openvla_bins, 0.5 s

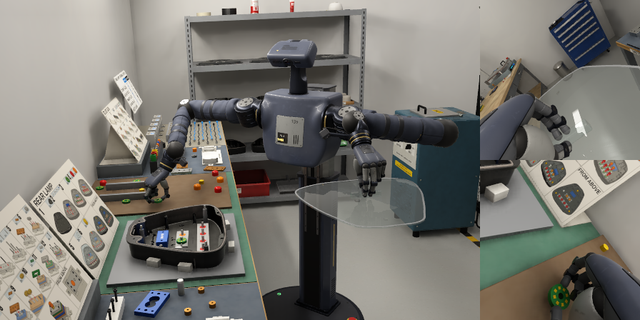R -332 170 1934, 4 96 29, -82 20 -54, 16, tips 18 24 107, 18 68 108, 6 43 69, -10 40 61, -21 39 55. L 362 90 1380, 7 99 11, -14 -10 98, 7, tips 16 -36 124, 24 -58 125, 7 -57 126, -10 -43 56, -22 -42 51. Base. Camera 734, -4 -96 -29

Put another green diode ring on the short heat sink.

148 97 65 128 128 128 2 128 128 128 128 128 128 128 128 124 128 129 125 127 129 126 128 128 128 128 128 128 0 128 128 128 128 128 128 128 128 128 128 128 128 128 128 128 128 128 128
